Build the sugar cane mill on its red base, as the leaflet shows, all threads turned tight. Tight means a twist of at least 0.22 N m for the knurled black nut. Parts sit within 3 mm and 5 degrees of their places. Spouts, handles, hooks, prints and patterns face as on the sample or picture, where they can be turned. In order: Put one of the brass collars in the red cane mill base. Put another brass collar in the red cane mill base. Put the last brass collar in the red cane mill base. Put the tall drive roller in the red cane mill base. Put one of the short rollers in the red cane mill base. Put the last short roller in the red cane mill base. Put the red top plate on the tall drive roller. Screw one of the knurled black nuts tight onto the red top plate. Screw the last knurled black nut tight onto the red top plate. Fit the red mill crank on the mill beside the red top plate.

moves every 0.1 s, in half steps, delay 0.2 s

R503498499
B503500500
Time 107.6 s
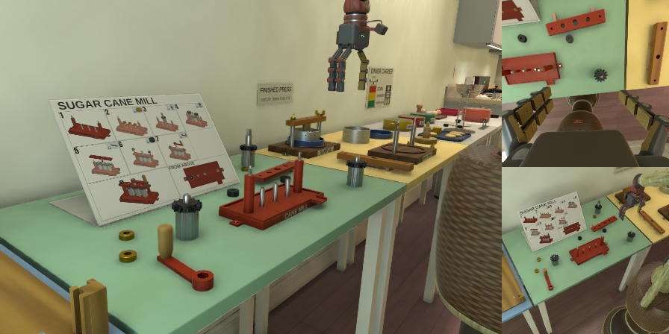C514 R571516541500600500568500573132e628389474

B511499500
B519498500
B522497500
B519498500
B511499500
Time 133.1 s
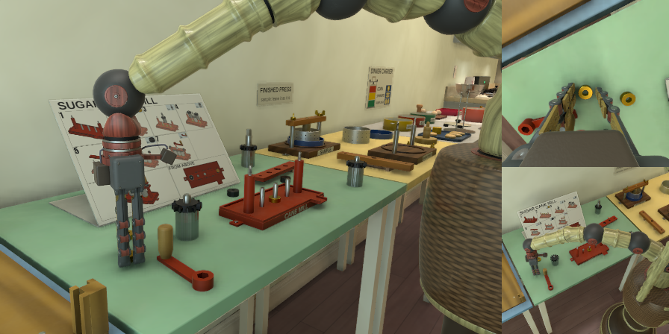C514 R447584419501600500450500587045e539465436

hold
hold
hold
hold
hold
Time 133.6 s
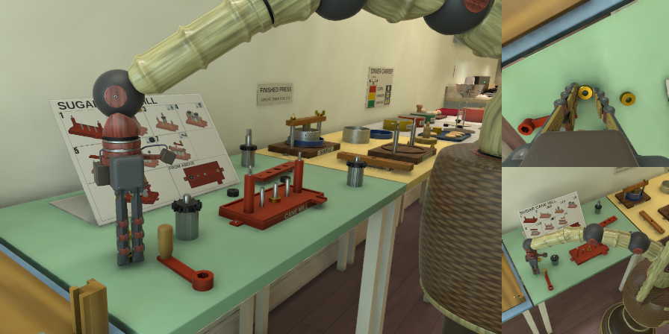C514 R446584420501600500450500587030e539465436

hold
hold
hold
R504490499
R504482499
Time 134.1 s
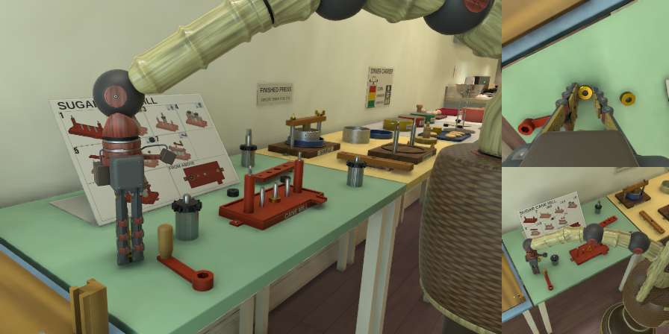C514 R446584420501600500450500587029e539465436

R504462499
R504436501
R504412501
R506398502
R517398512500500500500
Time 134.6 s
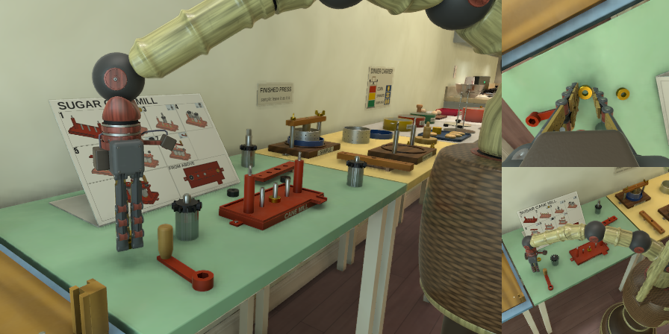C514 R446572420500600500450500587028e541457436

R532406530
R549420548
R560432560501498498500
R568444567
R570450569501498498500
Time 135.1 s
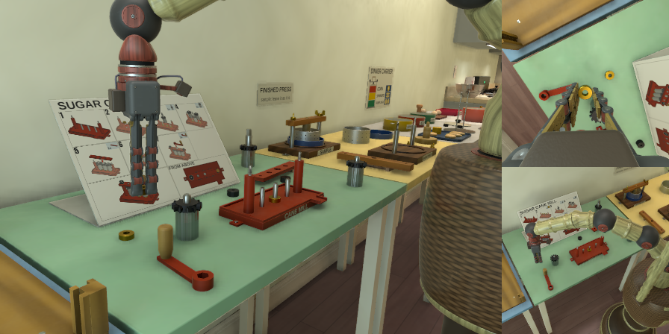C514 R457549430500600500449500586028e551435441

R572458570
R573462573
R575468573501498498500
R575470573
R576476576
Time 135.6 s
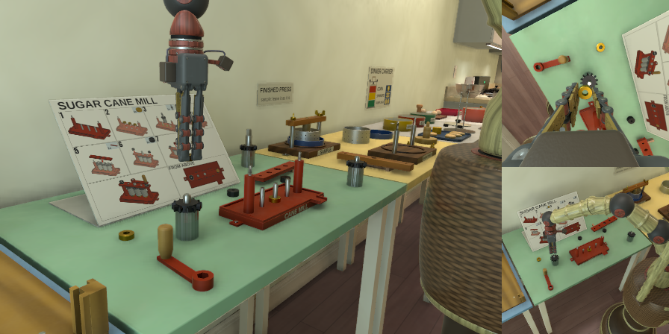C514 R476539449500600500448500585028e566417451

R576480576501498498500
R576486576
R576492576
R576502576503498499500
R575512573
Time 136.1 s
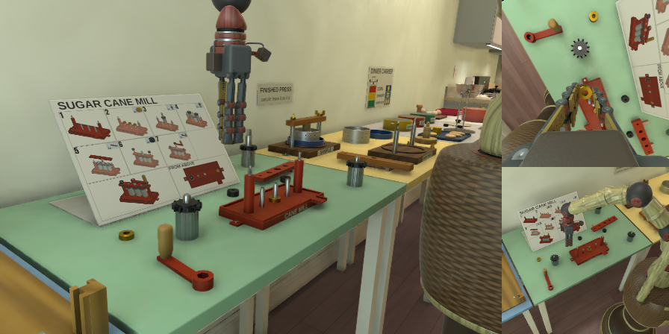C514 R493536467500600499447501585028e580406460

R570532567
R558552559500498500500
R543576542
R521588520
R507588504
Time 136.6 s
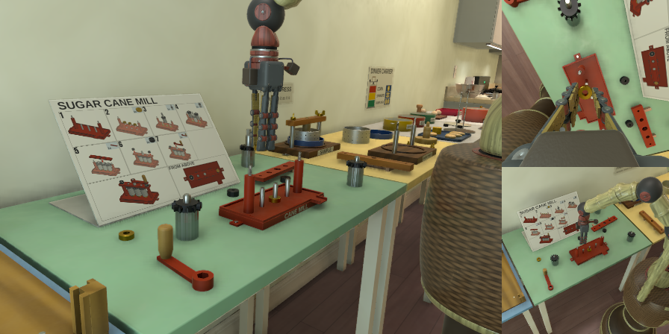C514 R509547483500600499446501584028e585406467

R503572499
R504548499
R506524500
hold
hold
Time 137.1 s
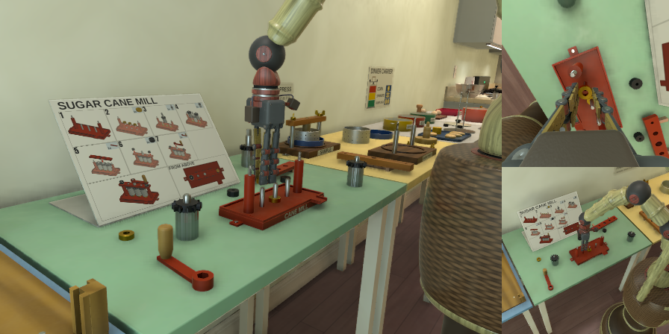C514 R510565484501600500446500584028e576414469

R502496501
hold
hold
hold
hold
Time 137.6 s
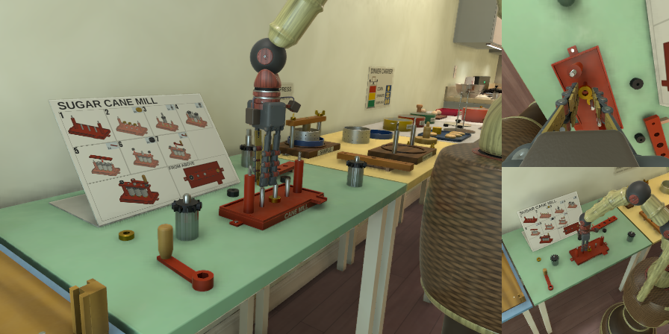C514 R510565484500600500446500584028e576414469

hold
hold
R503498499
R503500499
R503504499
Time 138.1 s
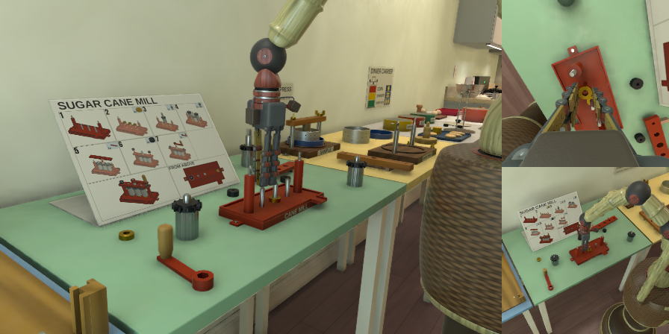C514 R510565484500600500446500584028e576414469

R503506499
R504508501
R504508501
R504508501
R503508499
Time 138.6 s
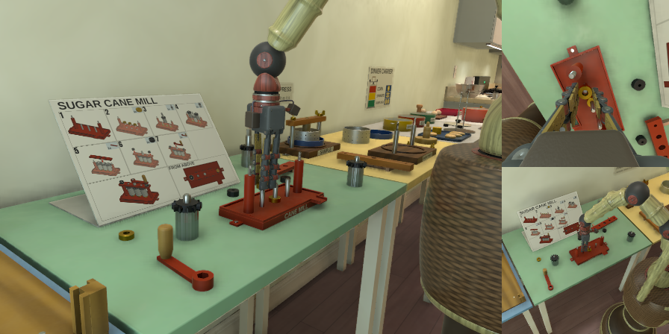C514 R510568484500600500446501584028e575416470

R503508499
R502506501
R504506501
R504508501
R504508499
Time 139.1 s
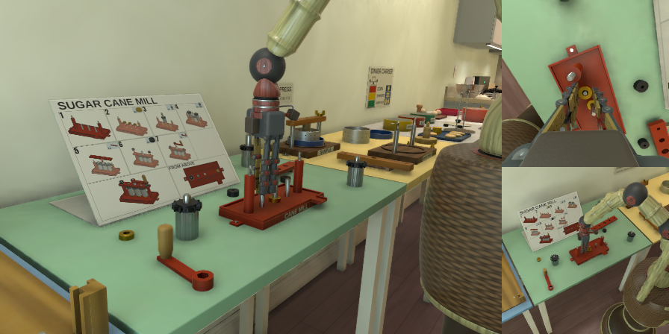C514 R510571484500600500446500584028e573418470

R503508499
R503508499
R502508501
R502506501
R504506501
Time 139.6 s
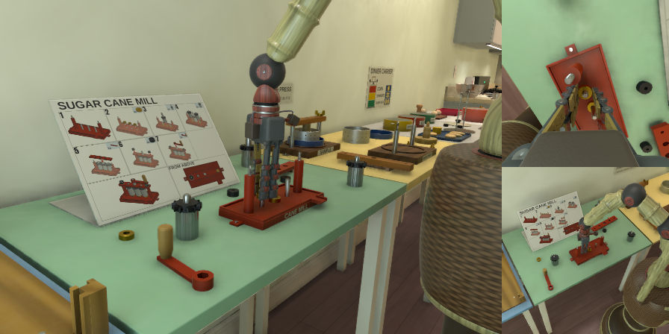C514 R510574484500600500446500584028e571420470

R504508499
R503508499
R502508501
R502508501
R504508501
